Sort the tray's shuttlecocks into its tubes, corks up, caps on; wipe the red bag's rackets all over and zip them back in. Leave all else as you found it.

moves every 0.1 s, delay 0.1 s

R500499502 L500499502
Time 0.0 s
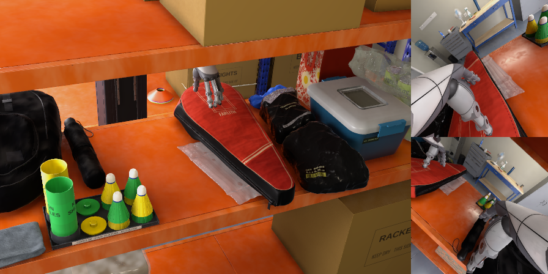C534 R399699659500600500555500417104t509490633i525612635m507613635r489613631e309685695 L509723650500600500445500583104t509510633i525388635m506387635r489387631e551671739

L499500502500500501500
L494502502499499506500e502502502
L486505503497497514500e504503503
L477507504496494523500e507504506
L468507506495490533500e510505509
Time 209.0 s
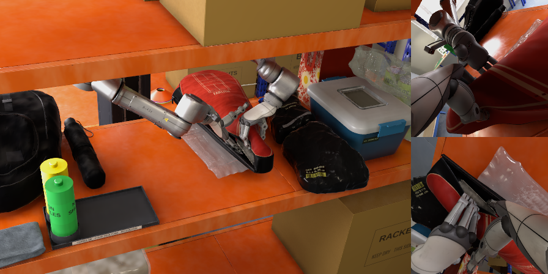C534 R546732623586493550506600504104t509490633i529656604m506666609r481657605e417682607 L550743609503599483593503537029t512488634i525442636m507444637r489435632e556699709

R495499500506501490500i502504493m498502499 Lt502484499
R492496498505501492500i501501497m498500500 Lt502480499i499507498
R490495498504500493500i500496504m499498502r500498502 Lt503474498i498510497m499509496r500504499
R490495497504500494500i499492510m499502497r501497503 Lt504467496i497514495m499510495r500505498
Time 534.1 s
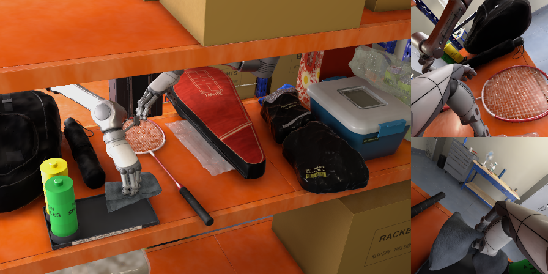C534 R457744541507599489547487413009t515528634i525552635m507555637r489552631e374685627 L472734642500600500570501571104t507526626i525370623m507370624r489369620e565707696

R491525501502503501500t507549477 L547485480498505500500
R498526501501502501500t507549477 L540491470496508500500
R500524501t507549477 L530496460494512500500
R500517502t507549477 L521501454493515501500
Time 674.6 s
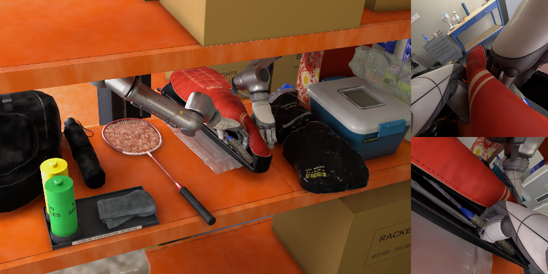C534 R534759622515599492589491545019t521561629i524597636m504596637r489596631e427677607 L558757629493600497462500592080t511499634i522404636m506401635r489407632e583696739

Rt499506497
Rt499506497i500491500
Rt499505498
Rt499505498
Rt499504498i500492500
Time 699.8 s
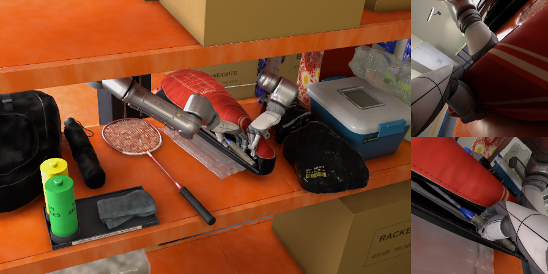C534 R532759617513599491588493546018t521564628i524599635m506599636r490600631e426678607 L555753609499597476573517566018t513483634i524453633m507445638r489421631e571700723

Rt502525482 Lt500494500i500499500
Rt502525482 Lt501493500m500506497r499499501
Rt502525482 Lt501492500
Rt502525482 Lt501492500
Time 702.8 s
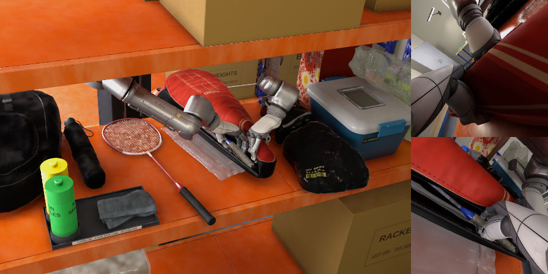C534 R533760616512599492589493544018t521564628i524599635m504598636r489599631e426678607 L555754605499597476573517566026t512491634i524452633m507446637r489422631e568701719

Rt502525482 Lt502482499i499502499r500501500
Rt502525482 L503500498t502480499i499503499m500507497
Rt502525482r500493500 Lt502481499
Rt502525482 Lt502482499
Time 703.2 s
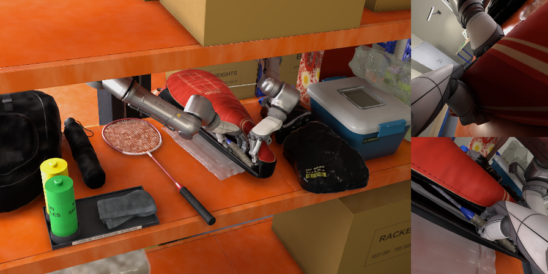C534 R533759616512599492590493544018t521564628i524598635m504598636r489599631e426678607 L556755603499597476573516566025t512490634i524453633m507446637r489421631e565701716

Rt502525482 Lt501484499i499502499m498507496
Rt502525482 Lt501486500i499501500m498506497
Rt502525482 Lt501487500
Rt502525482 Lt501486499
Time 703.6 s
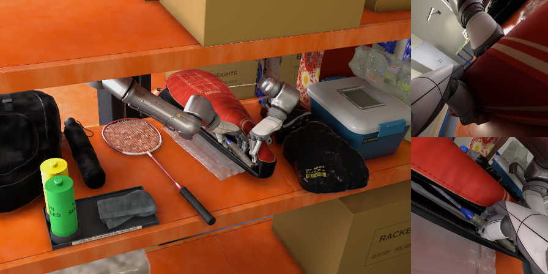C534 R533759616512599492590493544018t521564628i524599635m504598636r489599631e426678607 L556755603500597476574516566027t512491634i524450634m507445637r489421631e565701716

Rt502525482 Lt502483499i499504498m500507496
Rt502525482 Lt502481499i499505498
Rt502525482 Lt502480499m499508496
Rt502525482 Lt502481499
Rt502525482 Lt502483499i499502499m499507497
Rt502525482 Lt501484499
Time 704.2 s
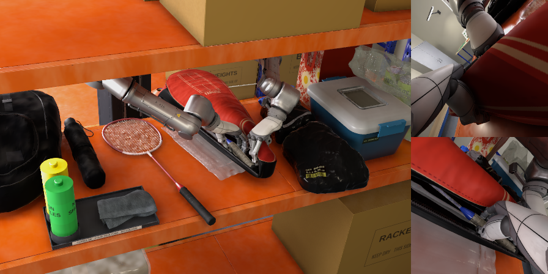C534 R533759617512599492590493544018t521564628i524599635m504598636r489599631e426678607 L556755603500597476573516566025t512490634i524452633m507445637r489421631e565701716

Rt502525482 Lt501485499i500502499
Rt502525482 Lt501486500i500501500m499506497
Rt502525482 Lt501487500
Rt502525482 Lt501487500
Rt502525482 Lt501485499
Rt502525482 Lt502481499i499505498m499508496
Rt502525482 Lt502477498i498507497m499509495
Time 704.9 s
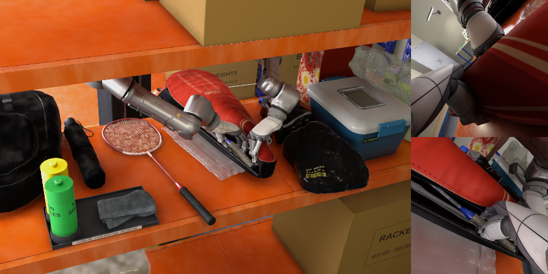C534 R533759617512599492590493544018t521564628i524599635m504598636r489599631e426678607 L556755603500597476574516566027t512491634i524450634m507445638r489421631e565701716

Rt502525482 Lt502476498
Rt502525482 Lt502480499i498505498
Rt502525482 Lt501484499i499502499m498507496
Rt502525482 Lt501488500i500501500m498506497r499501500
Rt502525482 Lt501490499i500501499
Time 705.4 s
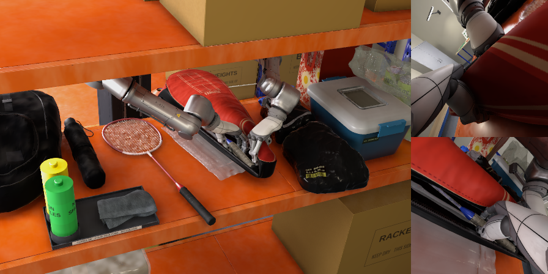C534 R533759617512599492590493544018t521564628i524599635m504598636r489599631e426678607 L556755603500597476574516566023t512488634i524451634m507446637r489421631e565701716

Rt502525482 Lt501490500
Rt502525482 Lt501490500i500501500m500505498r500501500
Rt502525482 Lt502484499i499503499m500507496
Rt502525482 L501498501499499501500t502476498i498508497m500509495r500502500
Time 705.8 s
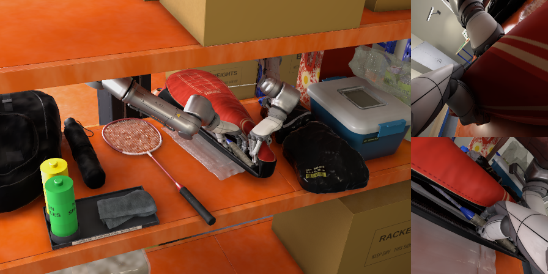C534 R533759617512599492590492544018t521564628i524599635m504598636r489599631e426678607 L556755603500597476574516566029t512492634i525449635m507445638r489420631e565701716

Rt502525482 Lt503469496i496512495m499511494r499503499
Rt502525482 Lt503470496
Rt502525482 Lt502477497i498507497m498509495
Rt502525482 Lt501484498i501504498m499507496
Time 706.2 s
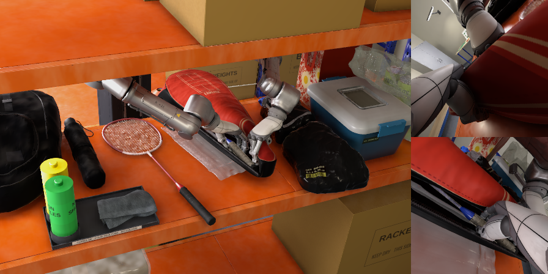C534 R533759617512599492589492544018t521564628i524599635m504598636r489599631e426678607 L556755603500597476573516566017t513484634i521454633m507447636r489422631e565701716

Rt502525482 Lt501489499i501502499m499505497r499500500
Rt502525482 Lt500492500i501500501m499505498
Rt502525482 Lt500493500i500498501m499504498
Rt502525482 Lt501492500r500500501
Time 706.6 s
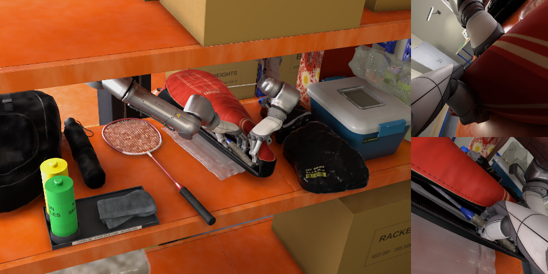C534 R533759617512599492589492544018t521564628i524598635m504598636r489599631e426678607 L556755603500597476574516566023t512488634i524452633m507446637r489421631e565701716

Rt502525482 Lt501491500
Rt502525482 Lt501488500
Rt502525482 Lt502484500i499506498m499506497r499502500
R498498507498499500500t502525482 L501499501t502480499i498508497m499507496
R496496509499500500500t502525482 L502500502t502478498i498508497m499508496r499503499
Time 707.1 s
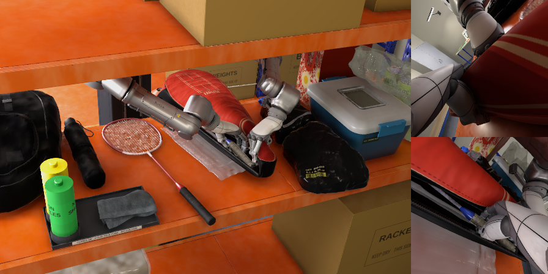C534 R532759617512599492590492544018t521564628i524598635m504598636r489599631e426678607 L556755603500597476574517565027t512491634i525449635m507446637r489420632e565701716

R495494510498499500500t502525482 L503501502t502481498
R495492510497499499500t503525482 L504501502t501484499i499503499m499506497
R496490509496499498500t503525482 Lt501488500i500501500r500501500
R496489509t503525482 Lt501491500i500501500m499505498
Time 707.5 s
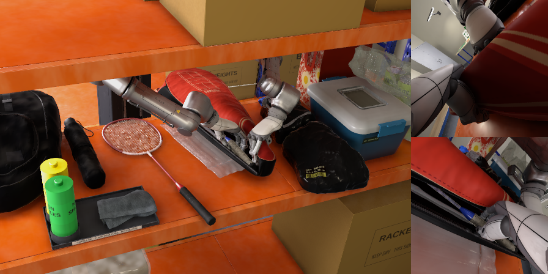C534 R531758618511599491591493541018t521564628i524598636m504598636r489599631e425675607 L556755604500597475574517565022t512487634i524451634m507446637r489421631e566701717

R497491508497497498500t503525482 Lt501492500i500501500m499504498r499500500
Rt503526482 Lt501492500
Rt503526482 Lt501493500i499502499r499500500
Rt503526481 Lt501493500r499499501
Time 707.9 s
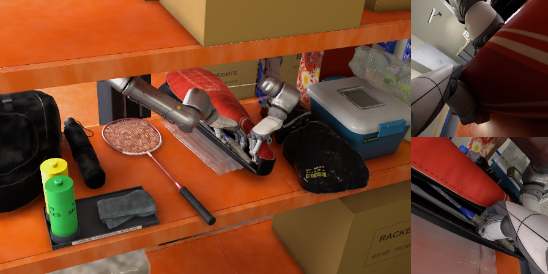C534 R531756619511599490591494541018t521564629i524598636m504598636r489599631e426672608 L556755604499597475574518565026t512490634i526448635m507446637r490420631e566702717

Rt503526481 Lt501490500i498503499
Rt503526481 Lt501484499i498506498m499507497r499500500
Rt503526481 Lt502478498i497510496m499508496r499501500
Rt503526481 Lt502476497i497512495m499509495
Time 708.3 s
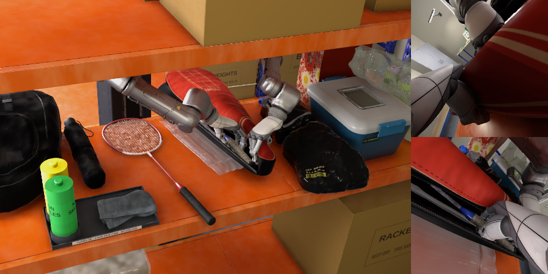C534 R531756619511599490591494541018t521564629i524598636m504598636r489599631e425672608 L556755603499597474574518565026t512489634i525448635m507446637r490420630e566702717

Rt503526481 Lt502480498i497508496m499508496
Rt503526481 Lt501487499i498504498m499506497
Rt503526481 Lt500491500i499501500m499505498r499500501
Rt503526481 Lt500493500m499504498
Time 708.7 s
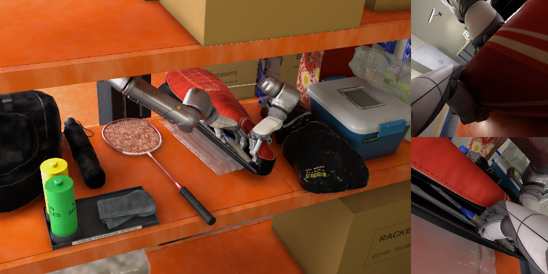C534 R531756619510599490591495541018t521564629i524598636m504598636r489599631e426672608 L556755603499597475574518565021t513486634i524451634m507447637r490420631e566702717

Rt503526481 Lt500494500i500501500
Rt503526481 Lt501494500m500504498
Rt503526481 Li499503499
Rt503526481 Lt501491500
Rt503526481 Lt501489500i499505498
Rt503526481 Lt501487499i498506497m499506497
Rt503526481 Lt501484499i498507497
Rt503526481 Lt501483499i498506498r499501500
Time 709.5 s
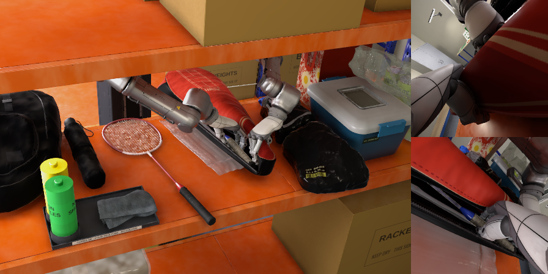C534 R531756619511599490591494541018t521564629i524598636m504598636r489599631e425672608 L556755603499597474574518565025t512489634i525449634m507446637r490420631e566702717

Rt503526481 Lt502481498i498506498m499508496
Rt503526481 Lt501482498m499507496
Rt503526481 Lt501485499m499506497
Rt503526481 Lt501489500i499505498m499505498r499500501
